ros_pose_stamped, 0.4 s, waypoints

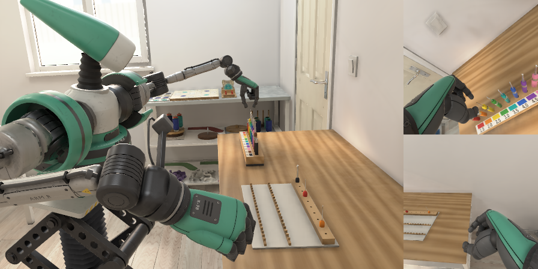R 512 -387 210, 1 60 -80, 100 -3 -1, 13, tips 15 27 124, 15 67 126, 6 44 74, -10 41 66, -21 39 60. L 426 700 192, 0 0 -100, -98 -21 0, 9, tips 15 -29 125, 15 -63 126, 6 -43 75, -10 -41 66, -21 -39 59. Base. Camera 603 -880 522, -24 93 -28, 97 24 -5
right_pose: {position: {x: 0.5124, y: -0.3875, z: 0.2104}, orientation: {x: -0.682, y: -0.659, z: -0.226, w: 0.223}}
right_gripper: {position: 0.0134}
right_thumb: {thumb_x: 0.0153, thumb_y: 0.0269, thumb_z: 0.1243}
right_index: {index_x: 0.0154, index_y: 0.0667, index_z: 0.1256}
right_middle: {middle_x: 0.0065, middle_y: 0.0438, middle_z: 0.0740}
right_ring: {ring_x: -0.0097, ring_y: 0.0405, ring_z: 0.0657}
right_little: {little_x: -0.0213, little_y: 0.0391, little_z: 0.0595}
left_pose: {position: {x: 0.4262, y: 0.7005, z: 0.1922}, orientation: {x: 0.778, y: -0.628, z: 0.001, w: 0.002}}
left_gripper: {position: 0.0094}
left_thumb: {thumb_x: 0.0148, thumb_y: -0.0288, thumb_z: 0.1248}
left_index: {index_x: 0.0151, index_y: -0.0631, index_z: 0.1260}
left_middle: {middle_x: 0.0061, middle_y: -0.0433, middle_z: 0.0745}
left_ring: {ring_x: -0.0102, ring_y: -0.0405, ring_z: 0.0659}
left_little: {little_x: -0.0211, little_y: -0.0394, little_z: 0.0594}
base: {forward: 0.0000, left: 0.0000, turn_left: 0.000}

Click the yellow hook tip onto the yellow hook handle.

right_pose: {position: {x: 0.5124, y: -0.3876, z: 0.2103}, orientation: {x: -0.682, y: -0.659, z: -0.226, w: 0.223}}
right_thumb: {thumb_x: 0.0152, thumb_y: 0.0270, thumb_z: 0.1243}
right_index: {index_x: 0.0148, index_y: 0.0662, index_z: 0.1253}
right_middle: {middle_x: 0.0064, middle_y: 0.0437, middle_z: 0.0740}
right_ring: {ring_x: -0.0098, ring_y: 0.0406, ring_z: 0.0656}
right_little: {little_x: -0.0211, little_y: 0.0391, little_z: 0.0596}
left_gripper: {position: 0.0027}
left_thumb: {thumb_x: 0.0148, thumb_y: -0.0326, thumb_z: 0.1238}
left_index: {index_x: 0.0153, index_y: -0.0604, index_z: 0.1251}
left_middle: {middle_x: 0.0061, middle_y: -0.0443, middle_z: 0.0745}
left_ring: {ring_x: -0.0104, ring_y: -0.0408, ring_z: 0.0651}
left_little: {little_x: -0.0213, little_y: -0.0395, little_z: 0.0590}
base: {forward: -0.0001, left: 0.0000, turn_left: 0.000}
